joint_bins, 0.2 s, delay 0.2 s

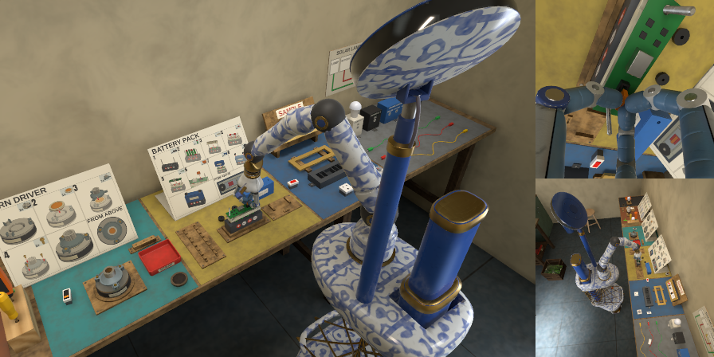R joints -26 29 -2 108 0 35 27, 497 198 107, 14 5 -99, 99 -3 14, 3, tips 0 -11 132, 6 6 130, -6 6 130. Torso joints 531. Base. Camera -491 800 1138, 64 -45 -62, -57 -82 0

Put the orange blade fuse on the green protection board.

128 130 128 128 128 127 128 0 128 128 128 128 128 128 128 128 128 128 128 128 128
